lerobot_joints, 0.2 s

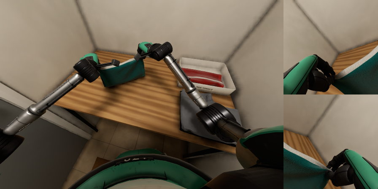R joints 40 19 -30 97 17 -56 18, 633 -87 198, 44 15 -89, 84 27 47, 0, tips 18 44 122, 21 61 127, 4 57 126, -12 50 122, -27 52 109. L joints 44 41 -48 118 -2 -83 67, 559 158 198, 45 13 -88, -85 -24 -47, 0, tips 15 -46 122, 21 -58 126, 5 -55 125, -13 -50 121, -28 -52 109. Torso joints 281. Base. Head -7 49. Camera 101 -31 529, 59 -7 -80, -12 -99 -1
{"right_j1.pos": 40.2, "right_j2.pos": 18.8, "right_j3.pos": -30.1, "right_j4.pos": 97.4, "right_j5.pos": 17.0, "right_j6.pos": -56.2, "right_j7.pos": 18.0, "right_grip.pos": 0, "right_thumb_x.pos": 18.4, "right_thumb_y.pos": 44.3, "right_thumb_z.pos": 122.4, "right_index_x.pos": 21.5, "right_index_y.pos": 60.8, "right_index_z.pos": 126.9, "right_middle_x.pos": 3.6, "right_middle_y.pos": 56.6, "right_middle_z.pos": 126.0, "right_ring_x.pos": -12.4, "right_ring_y.pos": 49.9, "right_ring_z.pos": 121.8, "right_little_x.pos": -27.2, "right_little_y.pos": 52.0, "right_little_z.pos": 109.2, "left_j1.pos": 43.6, "left_j2.pos": 40.9, "left_j3.pos": -48.5, "left_j4.pos": 117.6, "left_j5.pos": -2.4, "left_j6.pos": -83.0, "left_j7.pos": 67.4, "left_grip.pos": 0, "left_thumb_x.pos": 15.0, "left_thumb_y.pos": -45.8, "left_thumb_z.pos": 121.8, "left_index_x.pos": 21.2, "left_index_y.pos": -58.4, "left_index_z.pos": 126.2, "left_middle_x.pos": 4.5, "left_middle_y.pos": -55.4, "left_middle_z.pos": 125.2, "left_ring_x.pos": -12.8, "left_ring_y.pos": -50.3, "left_ring_z.pos": 121.4, "left_little_x.pos": -28.0, "left_little_y.pos": -52.2, "left_little_z.pos": 109.2, "t1.pos": 281.4, "forward.pos": 0.0, "left.pos": 0.0, "turn_left.pos": 0.0, "pan.pos": -6.8, "tilt.pos": 48.8}

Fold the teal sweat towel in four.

{"right_j1.pos": 37.4, "right_j2.pos": 20.3, "right_j3.pos": -29.8, "right_j4.pos": 100.4, "right_j5.pos": 16.5, "right_j6.pos": -56.6, "right_j7.pos": 18.4, "right_grip.pos": 0, "right_thumb_x.pos": 21.0, "right_thumb_y.pos": 77.4, "right_thumb_z.pos": 102.4, "right_index_x.pos": 19.5, "right_index_y.pos": 33.1, "right_index_z.pos": 114.3, "right_middle_x.pos": 4.8, "right_middle_y.pos": 43.7, "right_middle_z.pos": 119.6, "right_ring_x.pos": -12.4, "right_ring_y.pos": 50.2, "right_ring_z.pos": 121.8, "right_little_x.pos": -27.2, "right_little_y.pos": 52.3, "right_little_z.pos": 109.2, "left_j1.pos": 41.7, "left_j2.pos": 41.3, "left_j3.pos": -49.2, "left_j4.pos": 119.7, "left_j5.pos": -3.7, "left_j6.pos": -84.3, "left_j7.pos": 68.3, "left_grip.pos": 0, "left_thumb_x.pos": 20.4, "left_thumb_y.pos": -77.3, "left_thumb_z.pos": 102.2, "left_index_x.pos": 19.6, "left_index_y.pos": -33.5, "left_index_z.pos": 114.2, "left_middle_x.pos": 5.1, "left_middle_y.pos": -44.1, "left_middle_z.pos": 119.7, "left_ring_x.pos": -12.8, "left_ring_y.pos": -50.2, "left_ring_z.pos": 121.4, "left_little_x.pos": -27.9, "left_little_y.pos": -52.2, "left_little_z.pos": 109.2, "t1.pos": 281.4, "forward.pos": 0.0, "left.pos": 0.0, "turn_left.pos": 0.0, "pan.pos": -6.8, "tilt.pos": 48.8}
